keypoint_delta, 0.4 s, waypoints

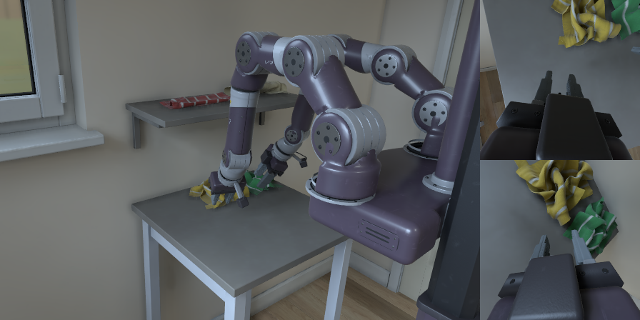R 95 539 1269, -44 84 32, -16 -42 89, 46. L -33 536 1095, -19 81 55, 95 0 32, 31. Base. Camera 1407, 2 35 94, 100 -5 0

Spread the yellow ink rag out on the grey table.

R468507512543513516486498492 L500500500 B500500500
